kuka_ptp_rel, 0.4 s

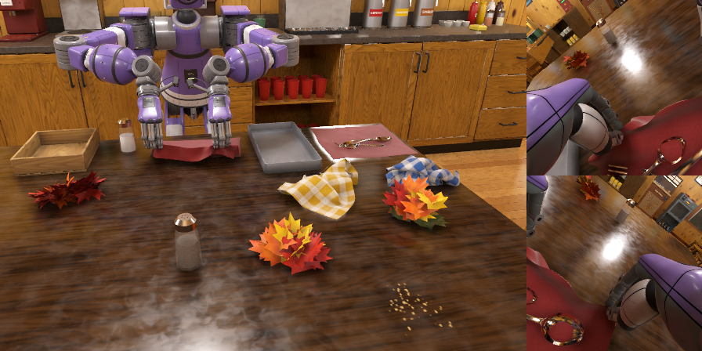R joints 121 39 -94 101 48 -68 71, 623 -114 817, 5 0 -100, 100 0 5, 0, tips 15 44 122, 22 56 125, 4 54 124, -13 52 122. L joints 119 29 -92 94 47 -71 73, 635 58 812, 4 0 -100, -100 0 -4, 0, tips 16 -44 122, 21 -58 125, 4 -57 124, -12 -54 122. Torso joints 293. Base. Camera 1770 -12 1258, -88 16 -44, 18 98 0

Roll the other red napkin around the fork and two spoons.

R: PTP_REL {A1 -0.06, A2 0.41, A3 0.03, A4 0.86, A5 -0.21, A6 -0.31, A7 0.37}
L: PTP_REL {A1 0.04, A2 0.23, A3 0.06, A4 0.87, A5 -0.11, A6 -0.50, A7 0.43}
